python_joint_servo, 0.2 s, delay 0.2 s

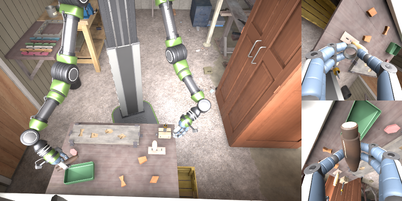R joints 38 33 45 51 -69 106, 600 -487 229, 5 23 -97, -90 -40 -14, 26, tips 0 -21 144, 12 22 146, -12 23 147. L joints 9 26 45 71 -78 72, 630 138 210, 14 -45 -88, 19 -86 47, 19, tips 0 18 145, 12 -18 146, -12 -19 146. Torso joints 841. Base. Camera 1036 -165 1150, -59 20 -78, 32 95 0
right.servo_j([0.663, 0.570, 0.788, 0.884, -1.208, 1.848])
right.gripper.move(0.026)
right.move_thumb(0.000, -0.021, 0.144)
right.move_index(0.012, 0.022, 0.146)
right.move_middle(-0.012, 0.023, 0.147)
left.servo_j([0.157, 0.454, 0.782, 1.235, -1.369, 1.251])
left.gripper.move(0.019)
left.move_thumb(0.000, 0.018, 0.145)
left.move_index(0.012, -0.018, 0.146)
left.move_middle(-0.012, -0.019, 0.146)
torso.move(0.841)
base.move(0.000, 0.000, 0.000)

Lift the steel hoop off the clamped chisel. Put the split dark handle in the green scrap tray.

right.servo_j([0.663, 0.574, 0.780, 0.885, -1.205, 1.844])
right.gripper.move(0.011)
right.move_thumb(0.000, 0.007, 0.131)
right.move_index(0.012, -0.005, 0.135)
right.move_middle(-0.012, -0.005, 0.135)
left.servo_j([0.157, 0.419, 0.899, 1.220, -1.396, 1.329])
left.gripper.move(0.004)
left.move_thumb(0.000, -0.010, 0.131)
left.move_index(0.012, 0.008, 0.133)
left.move_middle(-0.012, 0.008, 0.134)
torso.move(0.823)
